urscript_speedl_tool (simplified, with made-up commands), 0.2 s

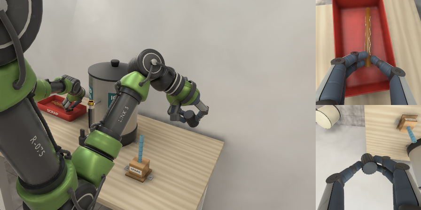R 135 378 681, 36 82 44, -91 21 35, 24, tips 0 -22 145, 12 19 146, -12 20 145. L -401 686 1224, -40 85 33, 64 0 77, 8, tips 0 13 146, 12 -9 143, -12 -13 144. Base. Camera 724, 4 46 89, 100 -10 0

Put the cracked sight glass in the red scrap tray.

right: speedl(in_tool([0.000, 0.000, 0.000, 0.00, 0.00, 0.00]), a=5)
right: rq_move(236)
right: set_thumb([0.000, 0.000, 0.000])
right: set_index([0.000, 0.000, 0.000])
right: set_middle([0.000, 0.000, 0.000])
left: speedl(in_tool([-0.015, 0.002, 0.017, -0.01, -0.01, -0.01]), a=5)
left: rq_move(255)
left: set_thumb([0.000, 0.000, 0.000])
left: set_index([0.000, 0.000, 0.000])
left: set_middle([0.000, 0.000, 0.000])
set_base([0.000, 0.000, 0.00])
